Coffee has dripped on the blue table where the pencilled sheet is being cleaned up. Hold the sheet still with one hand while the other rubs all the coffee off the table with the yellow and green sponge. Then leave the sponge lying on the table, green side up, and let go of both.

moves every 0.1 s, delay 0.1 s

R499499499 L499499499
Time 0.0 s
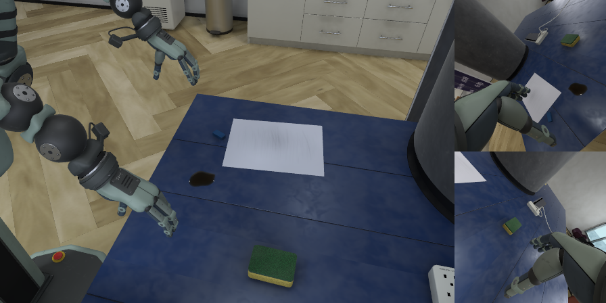C544 R461630344500600500597500475081t513490603i518589604m503590605r489590602e385548317 L464620442500600500403500524081t513510603i518411604m503411605r489410602e396540413

R499502499 L499502499
R499508500e501510500 L499508500e501509500
R499517500e501519500 L499516500e500518500
R499523500e501524500 L499522500e501523500
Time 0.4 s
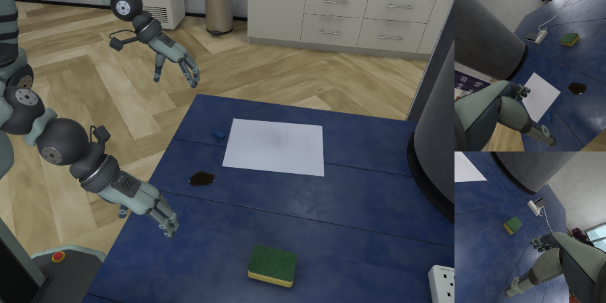C544 R461632344500600500597500475081t513490603i518589604m503590605r489590602e386549317 L464623442500600501403500524081t513510603i518411604m503411605r489410602e396541413

R499526499e503524500 L499526499e504523500
R498524499e503523500 L498524499e503522500
R499521499e501522500 L498521500e501521500
R499519500e500521500 L498519500e500521500
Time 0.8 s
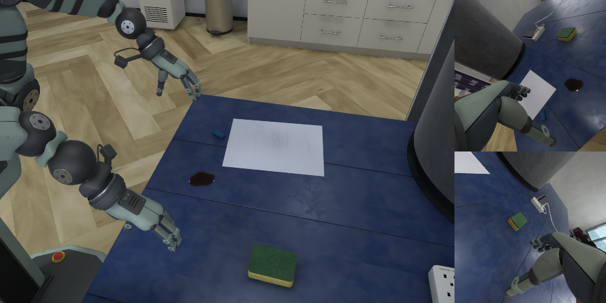C544 R461643344500600500597500475081t513490603i518589604m503590605r489590602e386559317 L464633442500600500403500524081t513510603i518411604m503411605r489410602e397551413

R498518500e500521500 L499518500e501521499
R498515500e498520500 L499514499e499520499
R499508499e498513500 L499507499e498514499
hold
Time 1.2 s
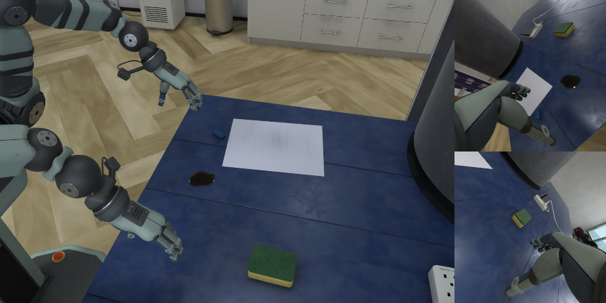C544 R461651344500600500597500475081t513490603i518589604m503590605r489590602e386568317 L464641442500600500403500524081t513510603i518411604m503411605r489410602e396560413

hold
hold
hold
hold
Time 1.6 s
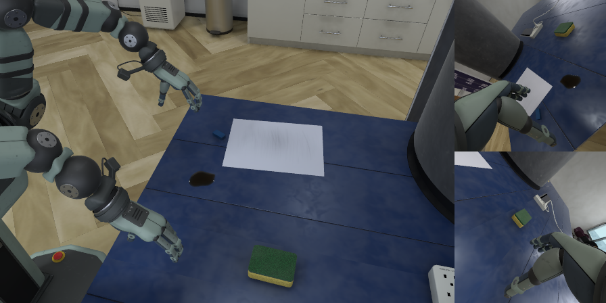C544 R461651344500600500597500475081t513490603i518589604m503590605r489590602e385569317 L464641442500600500403500524081t513510603i518411604m503411605r489410602e396561413

Rt500498500i500503499m500501500
Rt500492496i500510495m500506497r500503499
Rt499486492i500516490m500513492r500510495
Rt500483488i500517488m500516489r500515490
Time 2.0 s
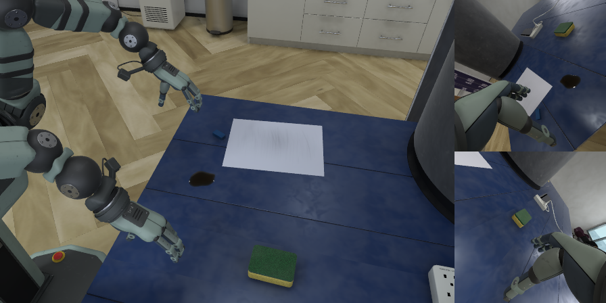C544 R461651344500600500597500475081t512485601i518594602m503593604r489592602e385569317 L464641442500600500403500524081t513510603i518411604m503411605r489410602e396561413

Rt499486489i500514489m500515488r500515489
Ri500510491m500510492
Ri500506494r500507494
Rt501499499i500501497
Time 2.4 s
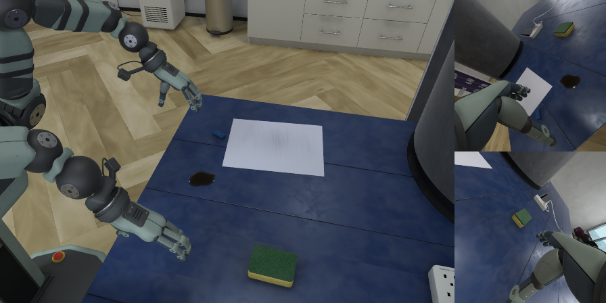C544 R461651344500600500597500475081t511469589i518611590m503610591r489608590e385569317 L464641442500600500403500524081t513510603i518411604m503411605r489410602e396561413

R500499500t501501501i500496502m500499501r500500501 L500500500
R508499500503500499500i500495503m500499500r500498502 L508502501500498500500
R519499500507500498500t500507505i500493505m500497501 L518505503499496501500
R532500499510500496500t500502502i500500501m500498502 L531509505499493501500
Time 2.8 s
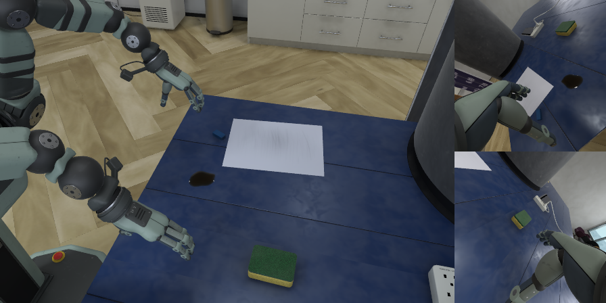C544 R463650344501600503597500475081t512470590i518607592m503610591r489609590e386570316 L466641443500600500403500522081t513510603i518411604m503411605r489410602e397561413

R542501500513500495500t500505503i500498501m500499501 L541513507499491501500
R546502501515500495500t500497498i500502498m500501500 L545515508499490502500
R546502501516500494500t500498499m500500501 L545516508499490502500
R546502500516500494500i500502499 L545516508498490501500
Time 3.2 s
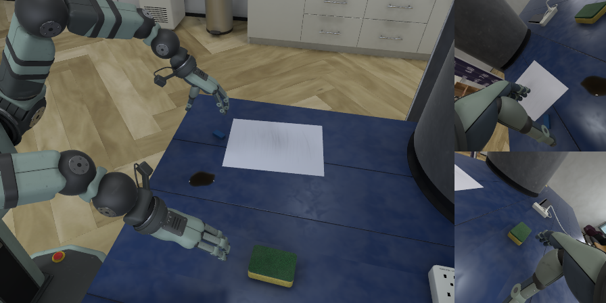C544 R482651345507597522597499475081t512473592i518606593m503609592r489608590e394577312 L484647446497600498401497510081t513510603i518411604m503411605r489410602e409567417

R546503500515500494500m500499501 L544516507498490501500
R546506501515500494500 L543518507499490501500
R546508501515500494500 L543521507499491501500
R543511500515501495500 L539522507499491501500
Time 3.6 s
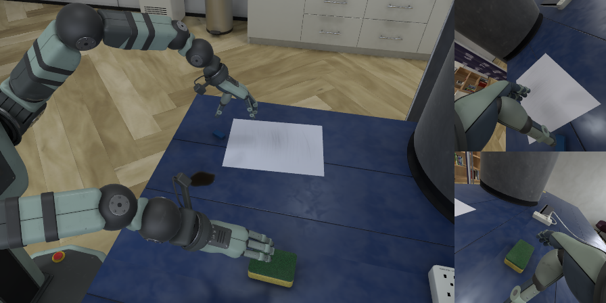C544 R505654346516588546597496474081t512471592i518607592m503608593r489608590e406596309 L506657449495600494400495494081t513510603i518411604m503411605r489410602e425581425

R539512500514501495500 L534522507499491501500
R529513500510500496500 L526520504499494501500
R520513500505500497500 L517517502500497500500
R509508500502501498500 L508509501
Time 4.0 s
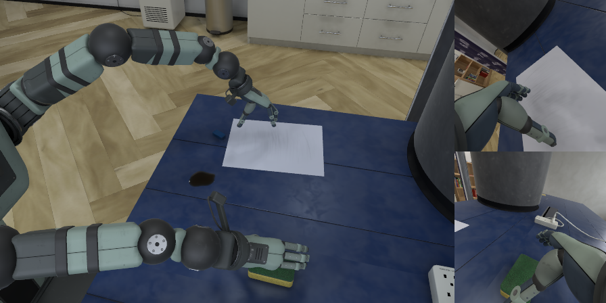C544 R519660347520579558596495474081t512471592i518607592m503608593r489608590e413615316 L518666451494599492402492484081t513510603i518411604m503411605r489410602e433593431

L502502500
hold
hold
R498499499 L498499499500500500500
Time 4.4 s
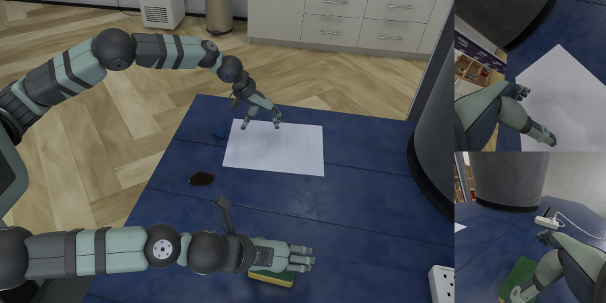C544 R520660347521579558596495473081t512471592i518607592m503608593r489608590e414617317 L519667452494600492402493484081t513510603i518411604m503411605r489410602e433594431

hold
R498502499 L499501499
R498508499 L500507499
R497515499 L501513500
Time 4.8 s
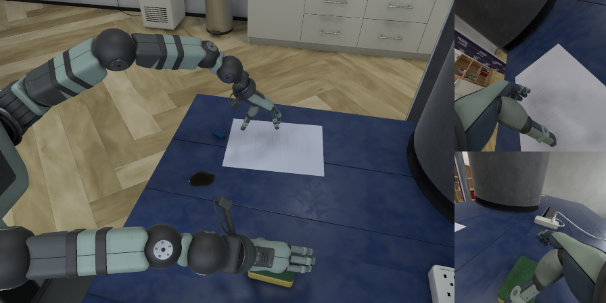C544 R520661347521579558596495473081t512471592i518607592m503608593r489608590e414618318 L519667451494600492402493484081t513510603i518411604m503411605r489410602e433595431

R498519500 L501516500
R498520499 L499516500
R497517500 L497514499
R497514499 L496513499
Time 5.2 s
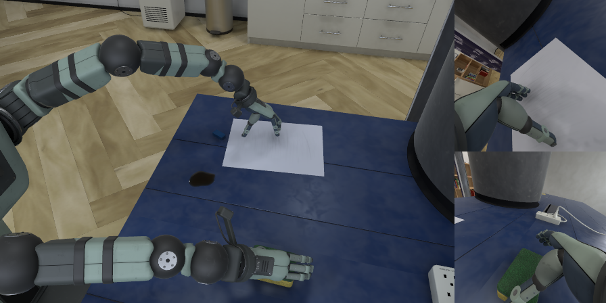C544 R520669347521579558596495473081t512471592i518607592m503608593r489608590e414622318 L520675452494600492402493484081t513510603i518411604m503411605r489410602e435598432

R497511499 L496509498
R497508499 L496507499
hold
hold
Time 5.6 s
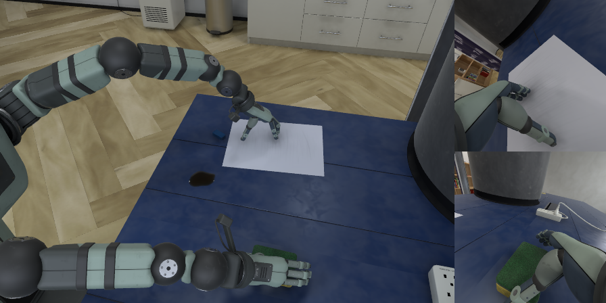C544 R520674347521579558596494473081t512471592i518607592m503608593r489608590e415626319 L519677451496600493401495484081t513510603i518411604m503410604r489410602e436599431

Lm500501501
hold
hold
Lm500501502
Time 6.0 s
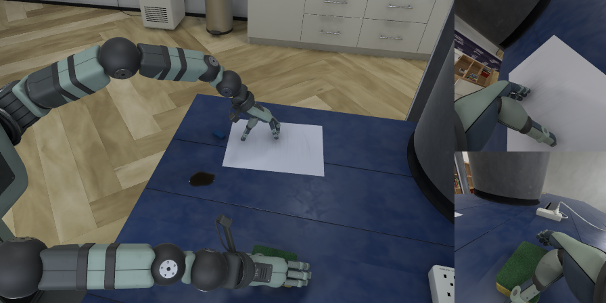C544 R520674347521579558596495473081t512471592i518607592m503608593r489608590e415627319 L519677452497600493401495484081t513510603i518411604m503410604r489410602e436600431

R497499500
hold
hold
L497506499
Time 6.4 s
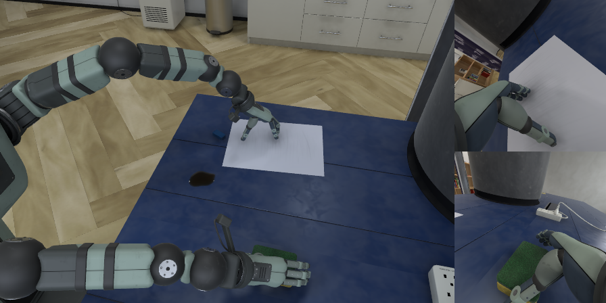C544 R520674347521579558596494473081t512471592i518607592m503608593r489608590e415626318 L519677452497600493401496484081t513510603i518411604m503410605r489410602e436599431

R498499500
Rt500501500i500499501m500499501r500499501
Rt500504503i500495504m500495504r500495504
Rt500508506i500492506m500492506r500492506
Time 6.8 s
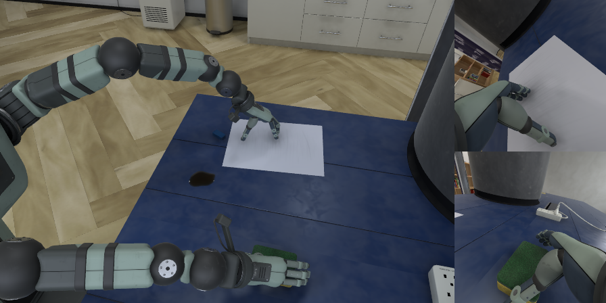C544 R520673347521579558596495473081t512472592i518607593m503607594r489607591e415625318 L519677451497600493401496484081t513510603i518411604m503410605r489410602e436599430

Rt500510507i500490507m500490507r500490507
Rt500509506i500489507m500489507r500489507
Ri500489506m500489506r500489506
Rt500505502i500494503m500495503r500494503
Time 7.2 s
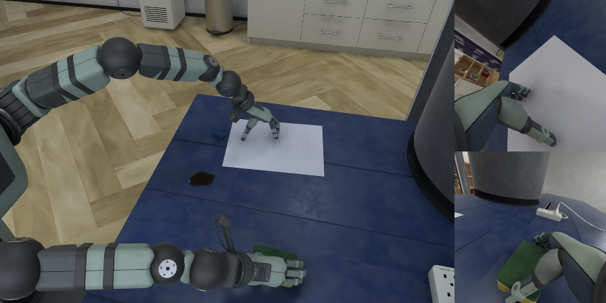C544 R520673347521579558596495473081t512482599i518595601m503595602r489596599e415625318 L519677451497600493401496484081t513510603i518411604m503410605r489410602e436599430

Rt500505502i500495502m500495502r500495502
Rt500506503m500497501
Rt500508502i500493503m500495501r500495501
Rt501528503i500480505m500488501r500492500
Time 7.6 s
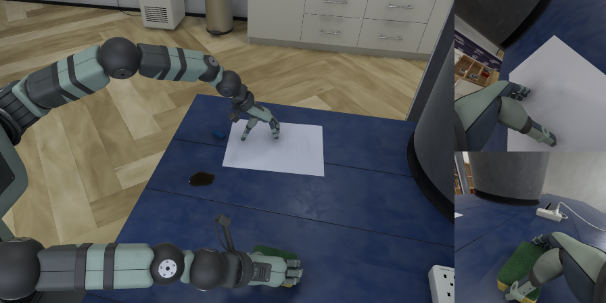C544 R520673347521579558596494473081t512487602i518589604m503589605r490590602e415625318 L519677451497600493401496484081t513510603i518411604m503410605r489410602e436599430

Rt502544499i499471504m500482500r500492500
Rt501535500i499477502m500486500r500492500
Rt500525501i500482497m500486499r500493500
Rt499510500i500491497r500491500e500510504
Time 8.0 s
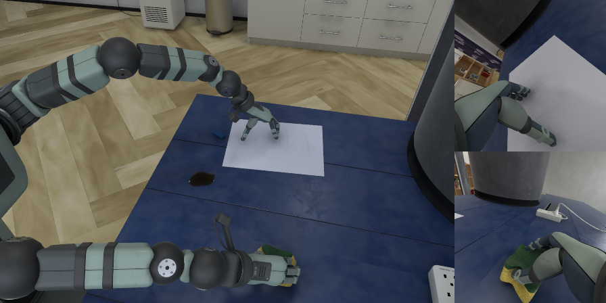C544 R520673347521579558596494473045t515514606i517567608m504576606r490582602e415625318 L519677452497600493401496484081t513510603i518411604m504410605r489410602e436600430

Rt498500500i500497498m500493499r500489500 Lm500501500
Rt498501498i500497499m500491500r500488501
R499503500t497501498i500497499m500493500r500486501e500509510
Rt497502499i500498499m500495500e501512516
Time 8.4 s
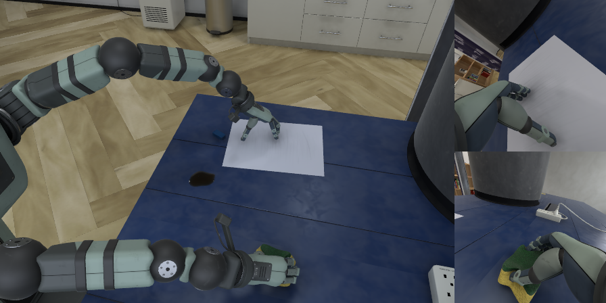C544 R520673346521579558596494473050t515506606i517567606m504570605r490573602e415627318 L519677451497600493401496484081t513510603i518411604m503410605r489410602e436600431

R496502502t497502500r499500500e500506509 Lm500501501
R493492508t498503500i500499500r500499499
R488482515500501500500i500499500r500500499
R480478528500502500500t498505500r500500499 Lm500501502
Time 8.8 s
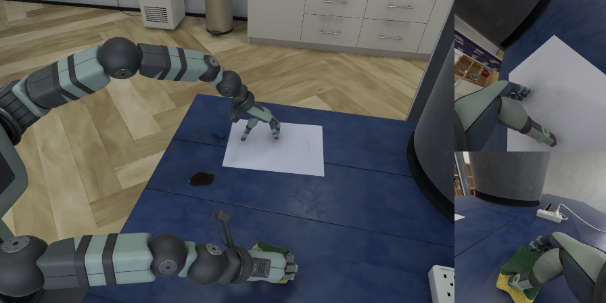C544 R518670350521579558596495472055t514500605i517567605m503569606r490571602e414625316 L519677451497600493401496484081t513510603i518411604m503410605r489410602e436599431

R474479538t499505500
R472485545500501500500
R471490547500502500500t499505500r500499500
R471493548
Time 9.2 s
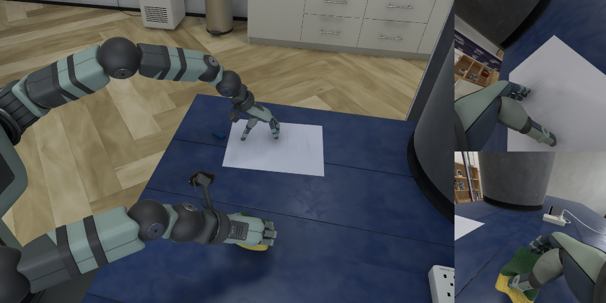C544 R507663368523579557595494469056t514499604i517567605m503569606r489573602e413619311 L519677451497600493401496484081t513510603i518411604m503410605r489410602e436599431

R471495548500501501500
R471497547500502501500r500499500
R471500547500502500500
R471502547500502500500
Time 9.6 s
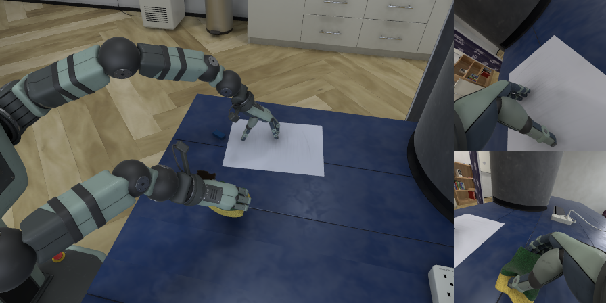C544 R495662388525579556594495466056t514500604i517567605m503569606r489573602e414616319 L519677452497600493401496484081t513510603i518411604m503410605r489410602e436599430

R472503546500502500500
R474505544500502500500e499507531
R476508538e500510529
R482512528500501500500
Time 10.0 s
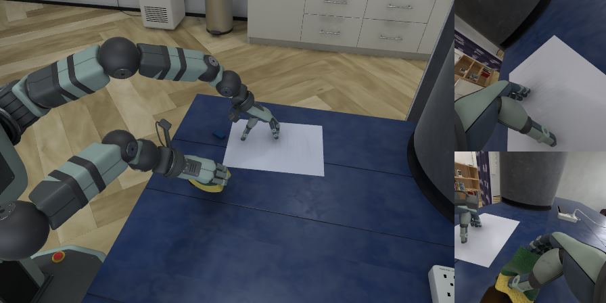C544 R485663405526579556593494464056t514500604i517567605m503569606r489573602e414617329 L519677452497600493401496484081t513510603i518411604m504410606r489410602e436599430

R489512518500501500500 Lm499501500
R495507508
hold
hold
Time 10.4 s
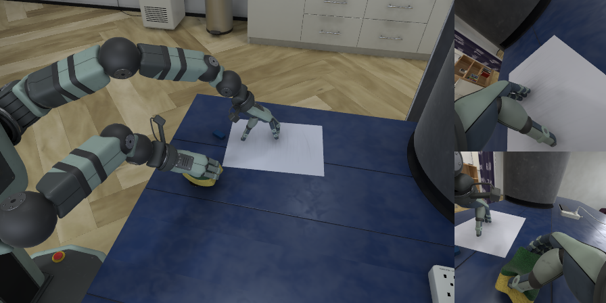C544 R481667412527579555593494463056t514500604i517567605m503569606r489573602e413619336 L520677451497600493401496484081t513510603i518411604m503410605r489410602e436599430

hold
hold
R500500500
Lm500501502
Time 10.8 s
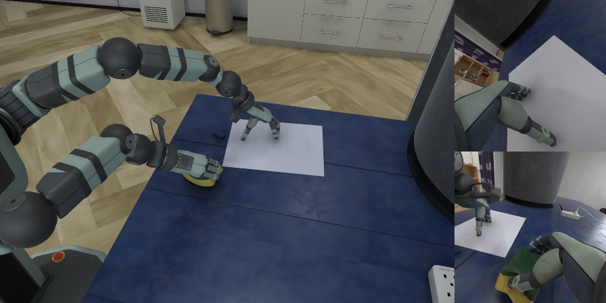C544 R481667412527579555593495463056t514500604i517567605m503569606r489573602e413619336 L519677451497600493401496484081t513510603i518411604m503410605r489410602e436600430

R500500500
hold
hold
R500510499
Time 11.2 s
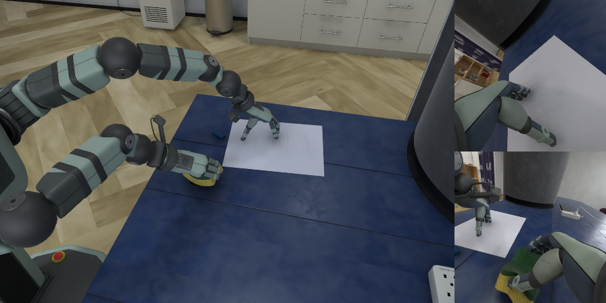C544 R481667412527579555593494463056t514500604i517567605m503569606r489573602e413619336 L519677451497600493401496484081t513510603i518411604m503410605r489410602e436599430

R500520499
R500520499
R501515498
R511510492i500499500r500499500
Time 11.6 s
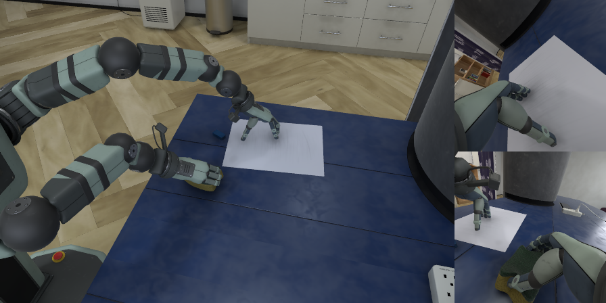C544 R481673412527579556593494463057t515499604i517568605m503570606r490574602e414622336 L519677451497600493401496484081t513510603i518411604m503410606r489410602e436599430

R522505487
R521503494500501500500 Lm500502500
R510502506
R492502515
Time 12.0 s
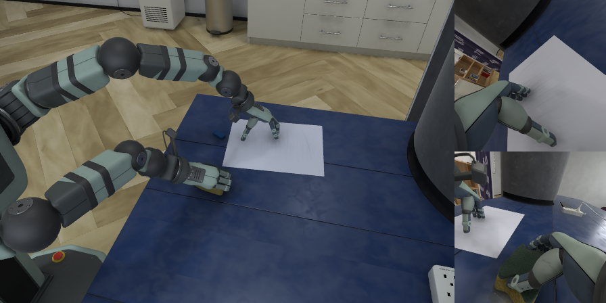C544 R488675410527578556593495462059t515498604i518569605m503570605r490574602e413624338 L519677451497600493401496484081t513510603i518411604m503410605r489410602e436600431

R478502518
R468502515r500499500
R466502509e500503495
R474501498
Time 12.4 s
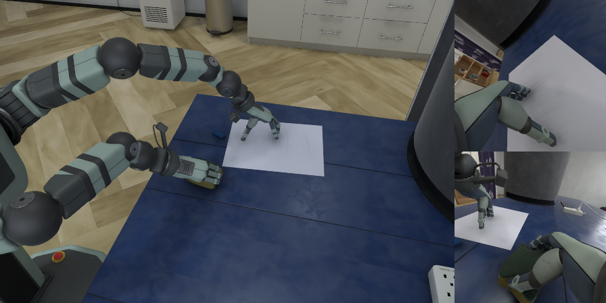C544 R479675415528578556592494462059t515499604i518570605m504571606r490575602e413624339 L519677452497600493401496484081t513510603i518411604m503410605r489410602e436600431

R488502488r500499501 Lm500502502
R506502481
R521502479
R531502483r499500500
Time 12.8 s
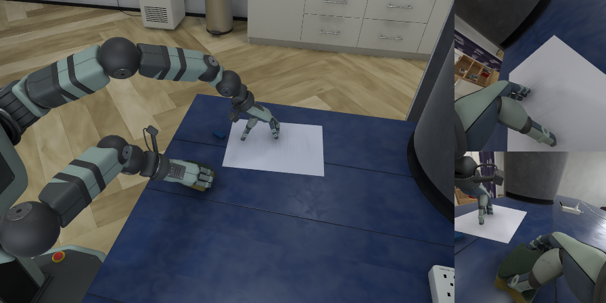C544 R477675411527578556593494463060t516499604i518570605m504570606r490575602e414624334 L519677452497600493401496484081t513510603i518411604m504410605r489410602e436600431

R533501491
R524501502
R511501511
R493502517
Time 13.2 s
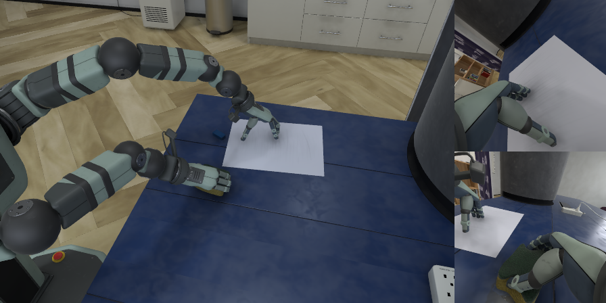C544 R488675409527579556593495462059t515498604i518570605m504570606r489576602e414624335 L519677451497600493401496484081t513510603i518411604m503410605r489410602e436600431

R479502519
R468502516r501500500
R466501509
R475501497e503502489
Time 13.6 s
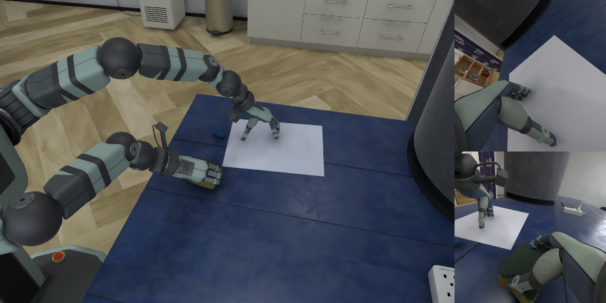C544 R479675416528578556592494462059t514499604i518571605m504571606r490577602e413624339 L519677452497600493401496484081t513510603i518411604m503411605r489410602e436600430

R488502488r499500500e503503484
R506502481e503502483
R519502480
R516502485
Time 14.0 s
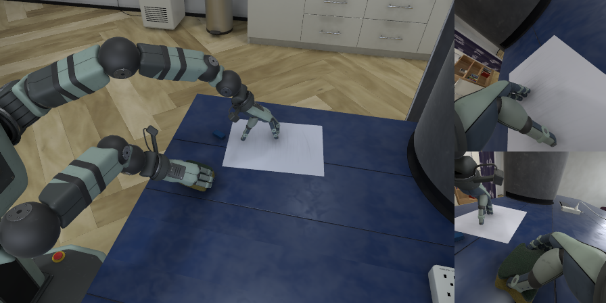C544 R477675411527578556593494463060t515499604i518570605m504571606r489577602e414624334 L519677452497600493401496484081t513510603i518411604m504410605r489410602e436599431

hold
R502501497
hold
R501500497 L497506499m499502500
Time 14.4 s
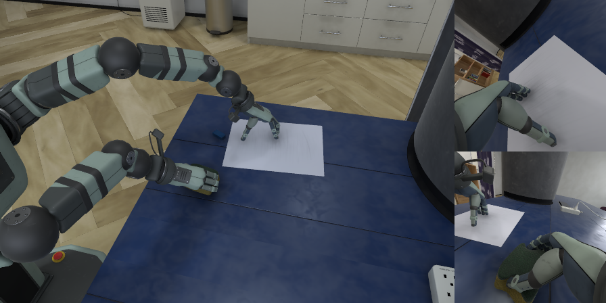C544 R479675409527578556593495463060t516498604i518570605m504570606r489577602e414624332 L519677452497600493401496484081t513510603i518411604m504410605r489410602e436600431

R500494495
R499486491
R497482481
R494483471
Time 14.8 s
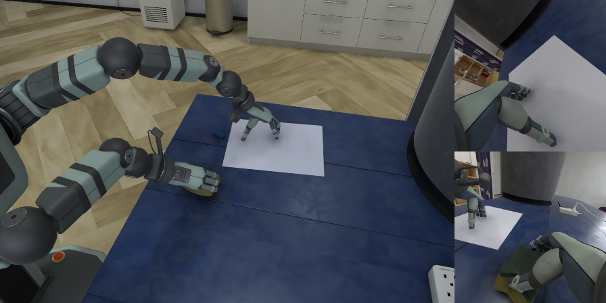C544 R479671406527579556593495462059t514499604i518569605m504570606r489578602e414622330 L520677451497600493401496484081t513510603i518411604m503411604r489410602e436600430

R492490464 Lm500502502
R492498463 L497505499
R493507468e497506467 Lm500502502
R495513475
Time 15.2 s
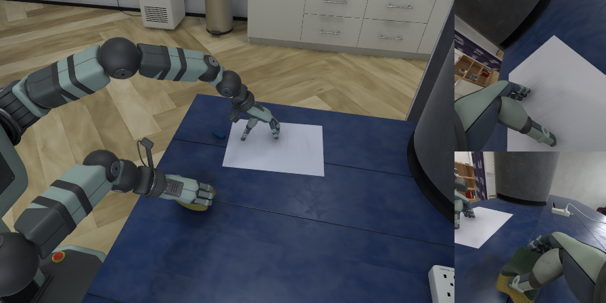C544 R476668391527578556592494462058t513499604i518569605m504570606r489578602e414619316 L519677451497600493401496484081t513510603i518411604m503410605r489410602e436600430

R497515485
R498513493
R499509497
R499505498
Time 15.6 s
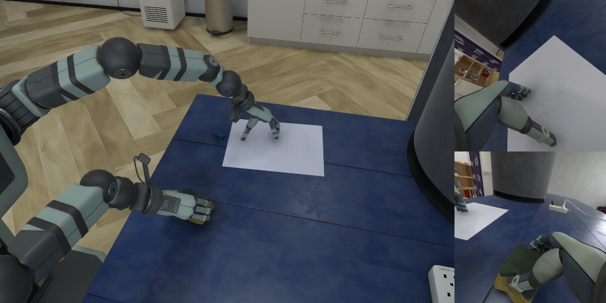C544 R475674386527578556593495462058t515499604i518569605m504571606r489578602e413622308 L519677451497600493401496484081t513510603i518411604m503410605r489410602e436600431

L497506499m500502501
hold
Rt497505500i500498500m500497499
Rt497496500i500508499m500507499r500508499
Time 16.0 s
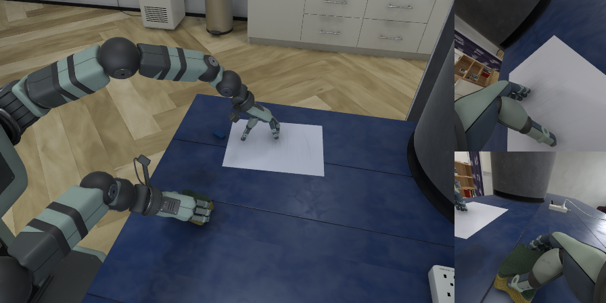C544 R475674385527578556593495462059t515499604i518570605m504571606r489578602e413622307 L519677451497600493401496484081t513510603i518411604m503410605r489410602e436600431

Rt496483496i500525494m500522496r501518495
Rt499475489i500533488m500530491r501524492
Rt497479488i500529487m500529488r500522490
Rt497486488i500516491m500517491r500514492
